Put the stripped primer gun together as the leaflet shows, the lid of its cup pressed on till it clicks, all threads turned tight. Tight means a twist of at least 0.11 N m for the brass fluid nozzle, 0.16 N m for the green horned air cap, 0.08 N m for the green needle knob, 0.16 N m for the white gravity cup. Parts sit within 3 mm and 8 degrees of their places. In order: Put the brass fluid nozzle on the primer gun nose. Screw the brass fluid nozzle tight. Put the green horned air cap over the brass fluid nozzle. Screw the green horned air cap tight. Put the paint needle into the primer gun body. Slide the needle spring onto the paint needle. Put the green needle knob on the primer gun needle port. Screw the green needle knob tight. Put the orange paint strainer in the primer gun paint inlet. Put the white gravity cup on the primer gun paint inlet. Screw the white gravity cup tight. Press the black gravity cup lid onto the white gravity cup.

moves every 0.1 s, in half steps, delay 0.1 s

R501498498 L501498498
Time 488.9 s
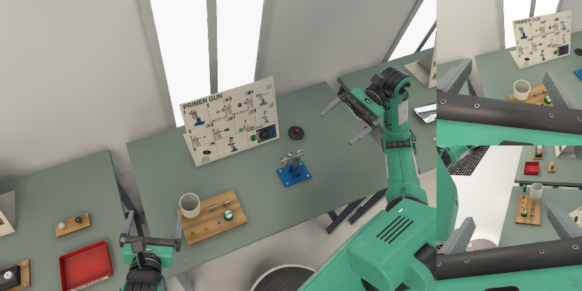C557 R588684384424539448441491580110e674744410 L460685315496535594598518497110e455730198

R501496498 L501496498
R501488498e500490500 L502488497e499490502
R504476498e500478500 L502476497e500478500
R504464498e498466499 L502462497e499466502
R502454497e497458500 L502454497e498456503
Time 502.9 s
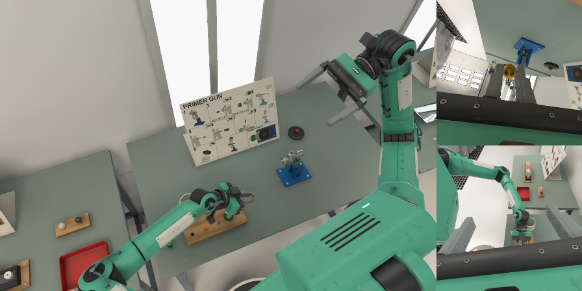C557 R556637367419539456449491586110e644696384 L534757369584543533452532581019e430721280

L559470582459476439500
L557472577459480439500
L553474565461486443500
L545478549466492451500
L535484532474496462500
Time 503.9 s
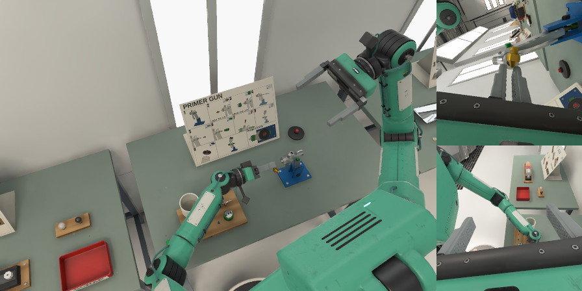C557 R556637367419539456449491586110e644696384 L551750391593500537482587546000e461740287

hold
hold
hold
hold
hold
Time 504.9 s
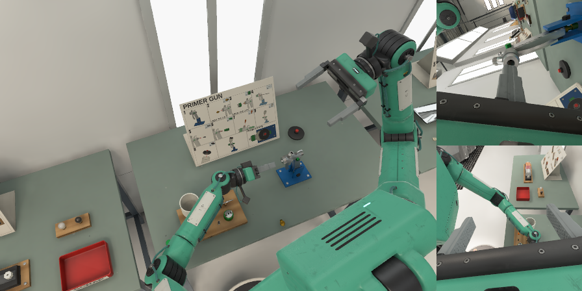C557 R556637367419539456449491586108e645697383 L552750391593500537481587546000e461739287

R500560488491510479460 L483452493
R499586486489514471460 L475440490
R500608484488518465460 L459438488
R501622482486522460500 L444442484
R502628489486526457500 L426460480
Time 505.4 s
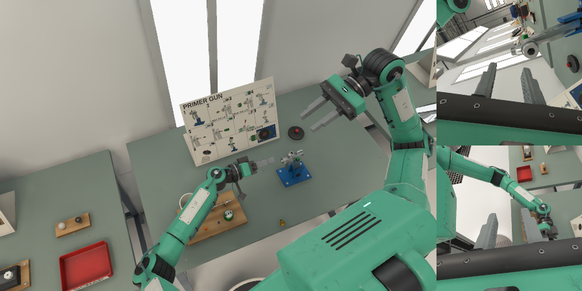C557 R556659364425554461461511591029e658700374 L545737389593500538481587546038e448733286

R499628497487528458500 L416480477
R498628511489530459500 L415496479e465500464
R498626520492532458500e525494480 L427504483
R495630525493536459500 L448510486
R492636526494536462500 L467508490
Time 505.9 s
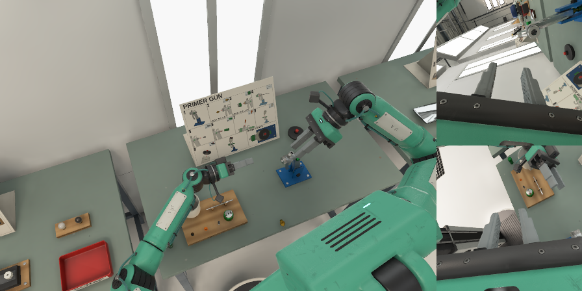C557 R556694366442576472495531595029e667699366 L524734385593500538481587546038e439732278

R492642518495538465500 L482504494
R490648510495540465500
R490652497499540465500e469562494
R493652484501540466500e466572487
R498648467502542469500e467574477
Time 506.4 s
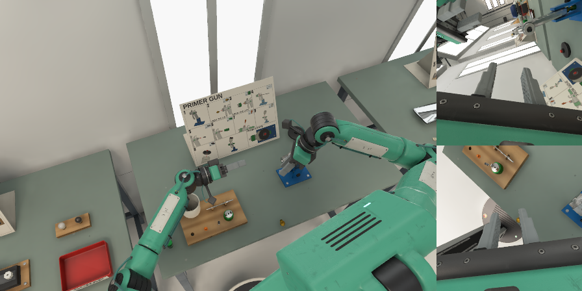C557 R554734369463592485538530588029e662711364 L521735384593500537481587546038e438732277

R504640456505544471500 L500498496
R511628444507544472500
R519616439509542473500
R521594443510538475500
R521570452509534480500
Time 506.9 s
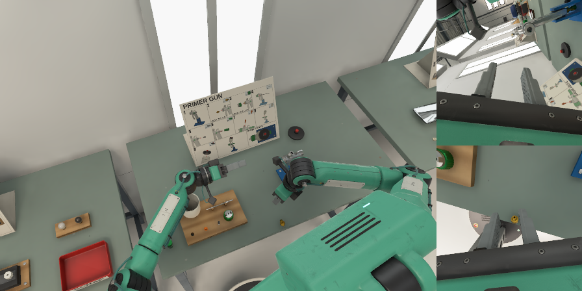C557 R557770356486599500574511566029e657728353 L521735384593500537481587546038e438732277

R518544464506524485500
R515524474505516491500
R510510487
R504502493501502498500
hold
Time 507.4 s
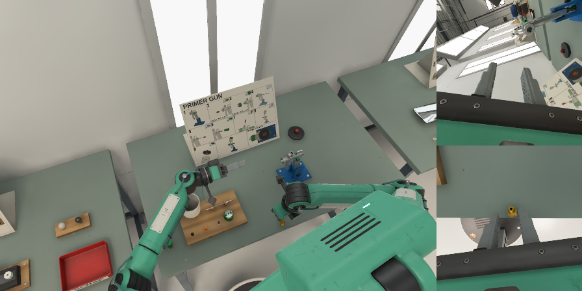C557 R561779349496600506585500553029e656733348 L521735384593500537481587546038e438732277

hold
hold
hold
R499496495
hold
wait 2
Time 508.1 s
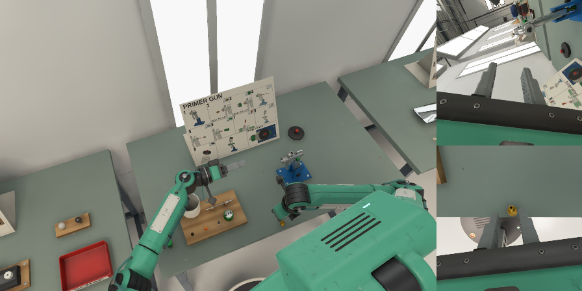C557 R560778349496600506585500553029e655733348 L521735384593500537481587546038e438732277

R499502497
R499508497
R501518498500498500500
R500524500
R500530500500498500500
R500534500500496500500
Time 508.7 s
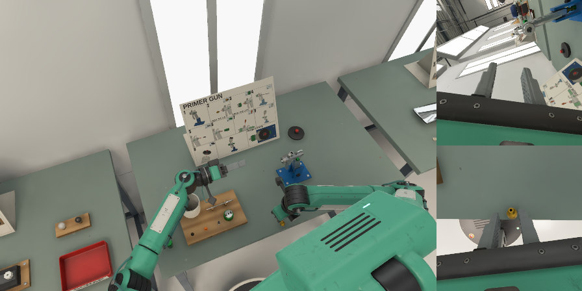C557 R561783349496600506584500554029e656734347 L521735384593500537481587546038e438732277

R500532500502496501500
R501528498
R501518498500498500500
R499512497
R498504499
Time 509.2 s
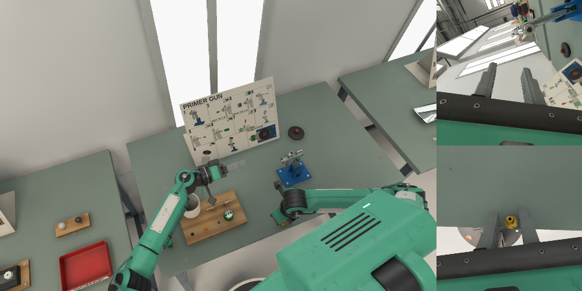C557 R561790350496600506583500556029e656734345 L521735384593500537481587546038e438732277

hold
hold
R501498498500500500471
hold
hold
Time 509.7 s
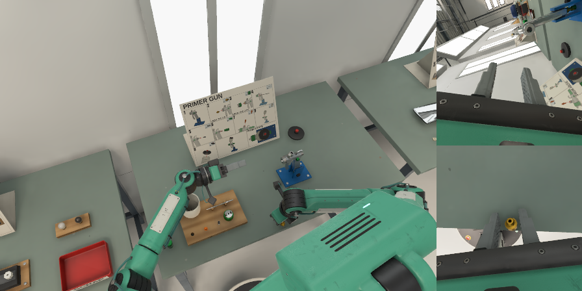C557 R561791350496600506583500556014e656734345 L521735384593500537481587546038e438732277

hold
hold
hold
R498494499
R496486502
R495474509501504503500
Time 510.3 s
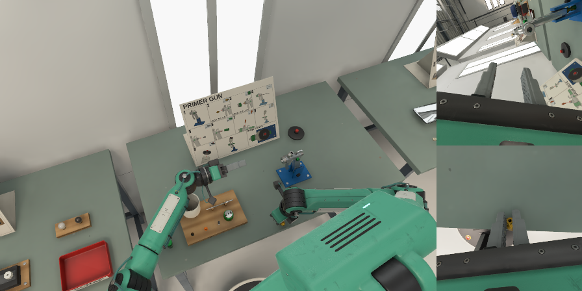C557 R560790350496600506583500556010e656734346 L521735384593500537481587546038e438732277

R491464516499510506500
R484450528499524513500
R475440539500538521500
R469432547495552529500
R466428552491562536500
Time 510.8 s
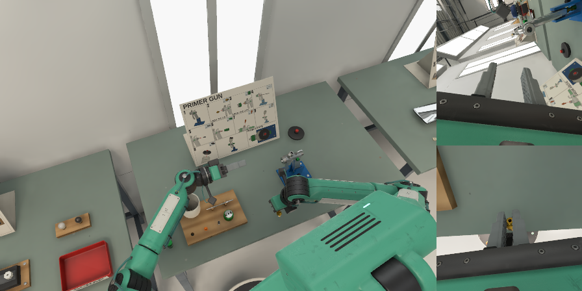C557 R555777359483598507594514532010e657732347 L521735384593500537481587546038e438732277

R463424557486570540500
R461420560482570543500
R461420560477568544500
R463422560472566544500
R463422560468564544500
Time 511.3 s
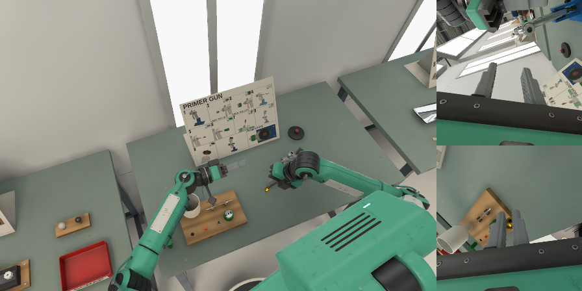C557 R545756376451587510580549465010e655738341 L521735384593500537481587546038e438732277

R464422558463560544500
R467428553464552539500
R472438544468542535500
R480454530476530525500
R487470518484520516500
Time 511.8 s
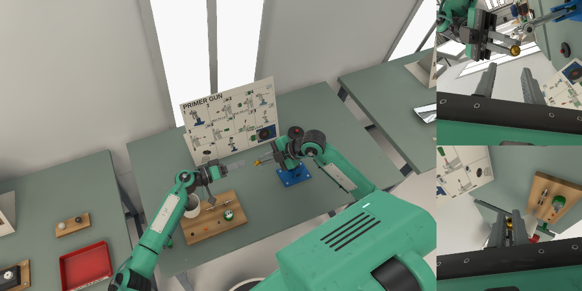C557 R537739389430571512538551423010e643747338 L521735384593500537481587546038e438732277

R493484508492510509500
hold
hold
L504498500
L510498503
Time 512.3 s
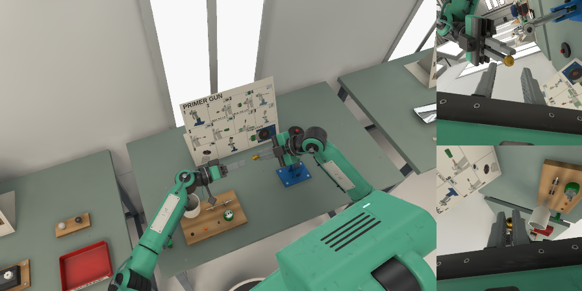C557 R537738390428568513532549419010e641748337 L522735384593500537481587546038e438732277

L519496507
L525496510
L530496513
L533496515
L528496512
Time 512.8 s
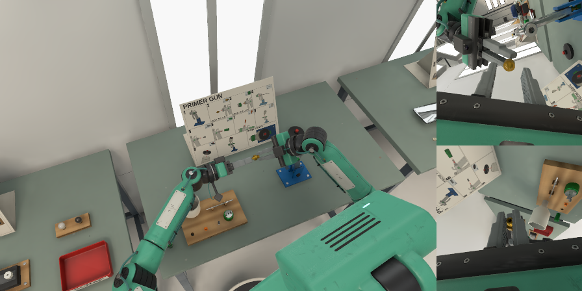C557 R537738391428568513532549419010e641748337 L528735388593500537482587546038e442732282

L524496507
L514498504
L511498502
hold
hold
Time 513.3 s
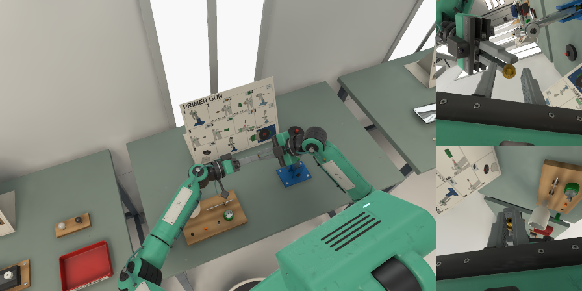C557 R537738390428568513532549419010e641748337 L533735390593500537482587546038e445732284

L498498496500500500462
hold
L499496497
hold
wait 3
R499498497500500500516
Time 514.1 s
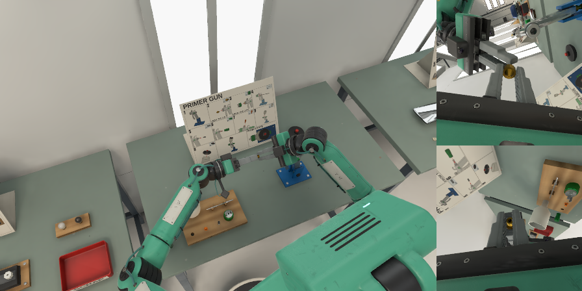C557 R537738391428568513532550419010e641748337 L533735390593500537481587546019e445731284

hold
hold
hold
hold
R503494495
R510488494
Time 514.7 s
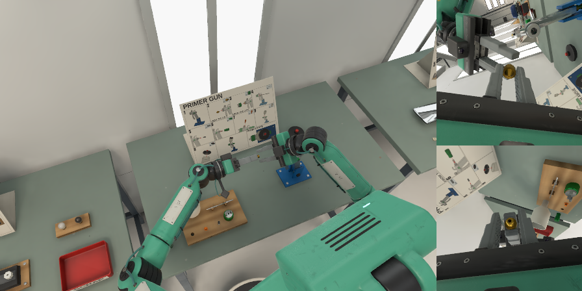C557 R537737391428568513532549419026e641748337 L533735390593500537482587546019e445732284

R517482494
R522476494503500499500
R528468500506498497500
R532462509513494494500 L500496496
R536452530528490488500 L500484496
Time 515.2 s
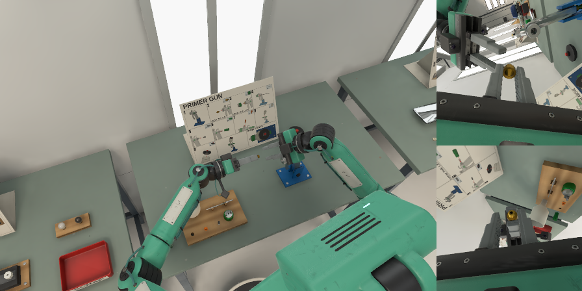C557 R544731391429569515535553422026e646744340 L533734390593500537482587546019e445732284

R536444550542484483500 L502468497
R537438572556478475500 L504442498
R538432586563474467500 L508422498
R539428596567472460500 L515402497
R540426599565470455500 L523398497e466426538
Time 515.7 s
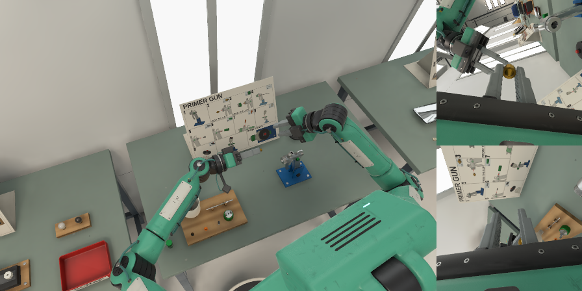C557 R554714412442572537563569465026e655726357 L535718390593500537481587546019e439723288

R541426597563470451500 L536418498e474420545
R541424597560472447500 L547450499e493434544
R541424597558472443500e506420550 L553496500e514468536
R541426593552474442500e498432543 L548538500e529508521
R537434584545476445500e491444536 L538578499
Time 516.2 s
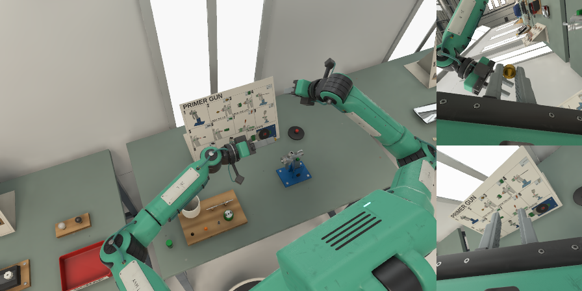C557 R565695439464569562593533517026e659702371 L547711391593500537482587546019e438711298

R531444571535480451500 L522600499
R521456551526486462500 L513614498
R514470529516492477500 L508614498
R507484511509496489500 L509604496
L508586498
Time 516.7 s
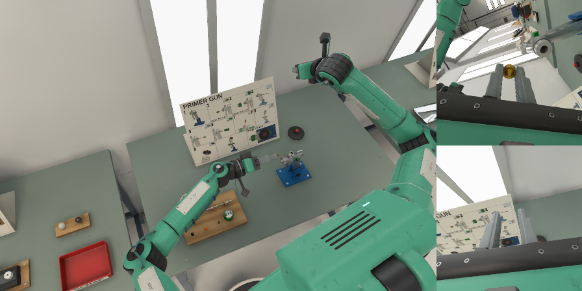C557 R570686452476565572595500532026e657695376 L551740391593500537482587546019e451728293

L505562499
L501540498
L499518497
R498498496
hold
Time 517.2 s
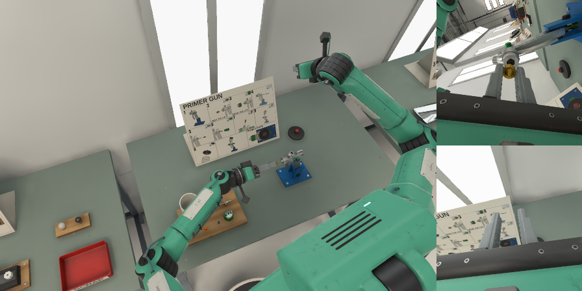C557 R570686452476564573595500532026e657695376 L552750391593500537482587546019e455733291

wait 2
L503498499501498498500
L508498502
L510498503
L509498505
L510498503500498500500
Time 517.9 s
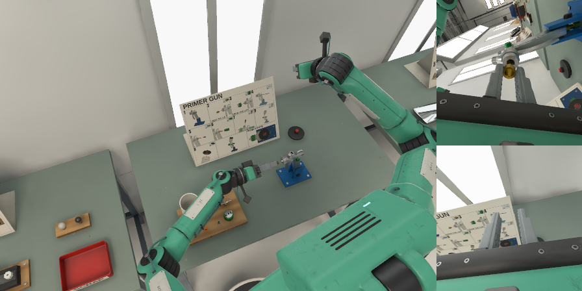C557 R570686452476564573595500532026e657695376 L553750392592499538482587546019e457733292

L511498502
L511498502
L511498502
L511498502
L511498502
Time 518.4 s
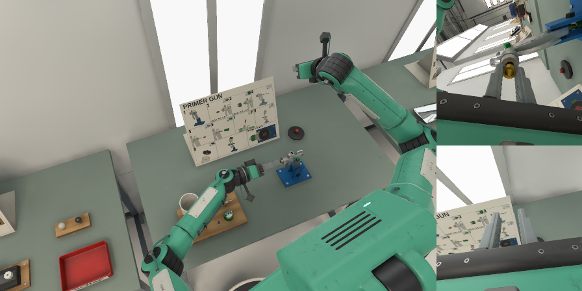C557 R570686452476564573595500532026e657695376 L556751394592499539481587546019e460733294

L509496501
L509496501
L510498503
L511496502
L499498497
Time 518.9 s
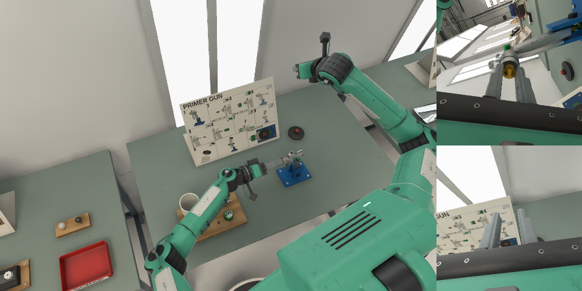C557 R570686452476564573595500532026e657695376 L558751395592499539482587546019e462733295

hold
hold
hold
hold
hold
L499496497505500503500
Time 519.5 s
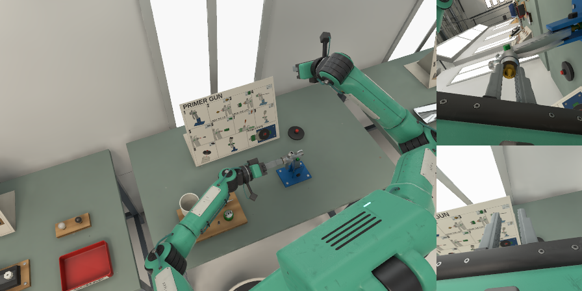C557 R570686452476564573595500532026e657695376 L558751395592499539481587546019e462733295

L501496498536500514500
L503496499569500528500
L504496500584500535500
L504496500588498535500
L504496500587498534500
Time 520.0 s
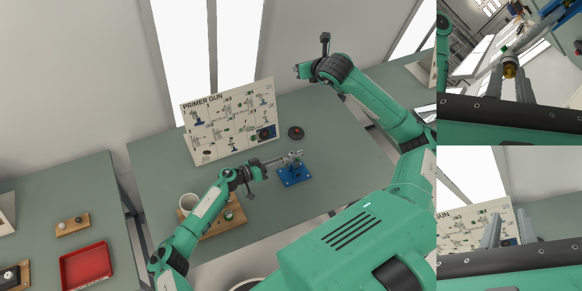C557 R570686452476564573595500532026e657695376 L558751395592500538467550580019e465737292

L504496500587498534500
L504496500588498535500
L503496502588498535500
L503496502588500535500
L503496502587498534500
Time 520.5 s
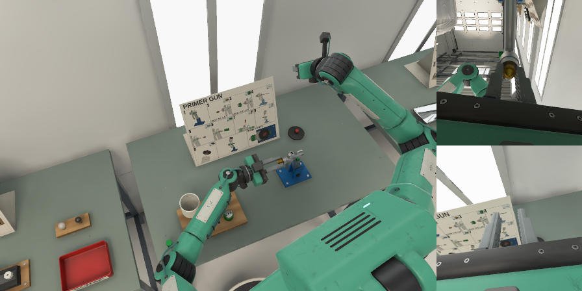C557 R570686452476564573595500532026e657695376 L558751395592500538464467587019e470741289

L503494502588498535500
L503494502588498535500
L503494502589498533500
L502494504589498533500
L502494504588498535500
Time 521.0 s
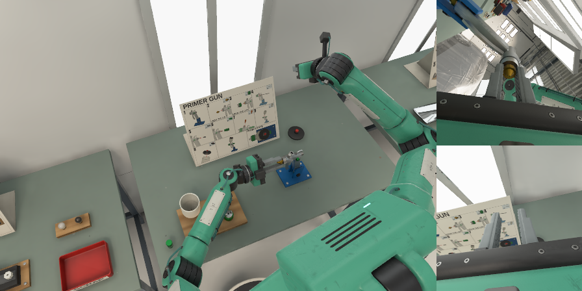C557 R570686452476564573595500532026e657695376 L558751394592500538486407534019e475745287

L502494504587498534500
L502492504589498533500
L504492505589498533500
L502492504589498533500
L502492504589498533500
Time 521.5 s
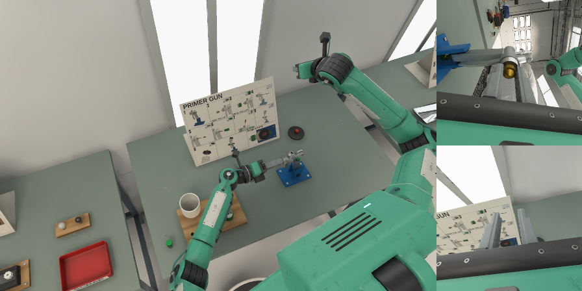C557 R570686452476564573595500532026e657695376 L559751394593500538518411457019e480747285

L504492505588498532500
L502492504588498532500
L502490504589498533500
L502490504589498533500
L502490504589498533500
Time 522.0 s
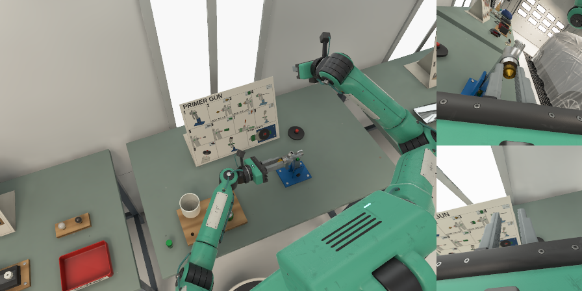C557 R570686452476564573595500532026e657695376 L559751394593500538537477410019e483748284

L502490504589498533500
L502490504589498533500
L503490502589498533500
L503490502589498533500
L503490502580498530500
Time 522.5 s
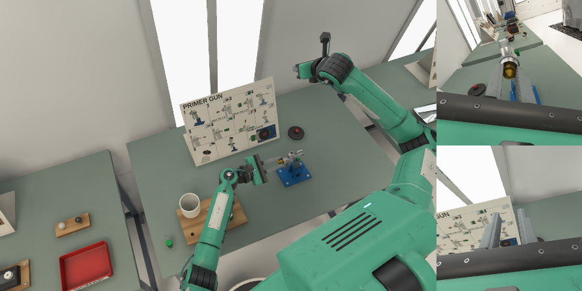C557 R570686452476564573595500532026e657695376 L559751394592500538530559425019e486749283

L503490502550498517500
L503490502520498505500
hold
hold
L497494498501500498500
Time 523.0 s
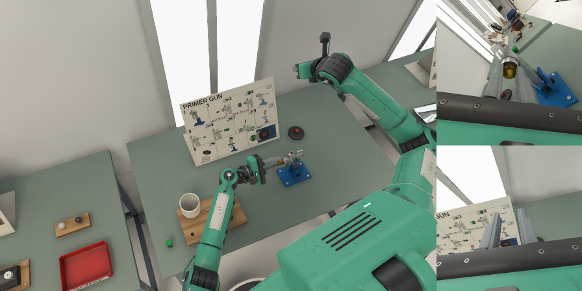C557 R570686452476564573595500532026e657695376 L559751395592500538522581446019e487750283

L492492498
hold
L492490498
hold
hold
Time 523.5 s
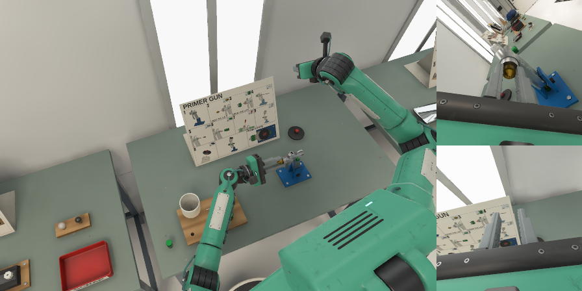C557 R571686452476564573595500532026e657695376 L559751395593500538522581446019e487750283

hold
L498496496500500500500
hold
hold
L498496496
L499498497
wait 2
